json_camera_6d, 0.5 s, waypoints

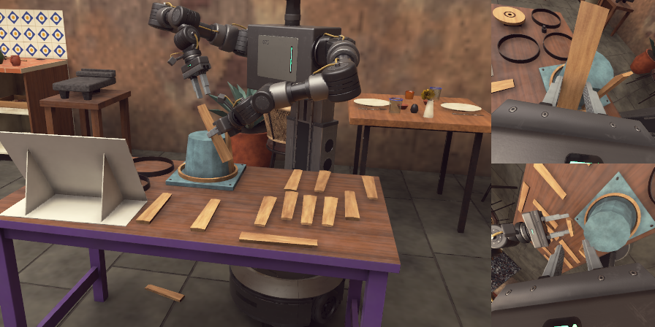R -154 -255 1651, 29 96 0, -66 20 72, 36. L -108 -111 1629, -59 30 75, 68 -33 66, 39. Base. Camera 1380, 2 -95 -33
{"right": {"position": [-0.154, -0.255, 1.651], "rotation": [-0.691, 0.204, -0.693, -0.664, 0.200, 0.721], "gripper": 0.036}, "left": {"position": [-0.108, -0.111, 1.629], "rotation": [-0.443, -0.896, 0.008, 0.675, -0.328, 0.661], "gripper": 0.039}, "base": [0.000, 0.000, 0.000]}

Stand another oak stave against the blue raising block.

{"right": {"position": [-0.161, -0.255, 1.647], "rotation": [-0.730, 0.205, -0.652, -0.613, 0.224, 0.757], "gripper": 0.036}, "left": {"position": [-0.115, -0.125, 1.638], "rotation": [-0.303, -0.952, 0.038, 0.731, -0.207, 0.650], "gripper": 0.000}, "base": [0.000, 0.000, 0.000]}
